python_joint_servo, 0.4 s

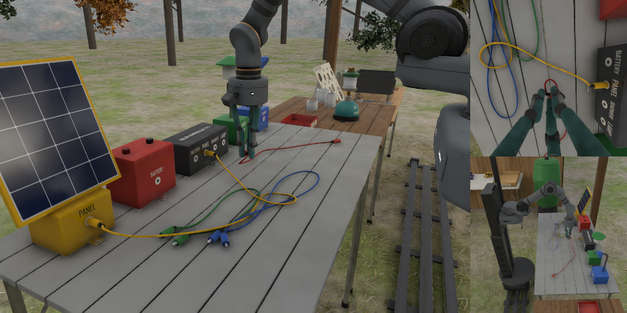R joints 36 -26 47 99 -11 40 34, 572 -165 869, -1 0 -100, 82 57 -1, 16. Torso joints 790. Base. Camera 215 625 1195, 42 -83 -36, -89 -45 0
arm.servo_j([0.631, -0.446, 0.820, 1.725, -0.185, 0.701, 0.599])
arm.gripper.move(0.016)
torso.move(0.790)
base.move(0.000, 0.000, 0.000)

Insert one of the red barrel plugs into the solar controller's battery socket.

arm.servo_j([0.554, -0.466, 0.906, 1.553, -0.197, 0.798, 0.258])
arm.gripper.move(0.000)
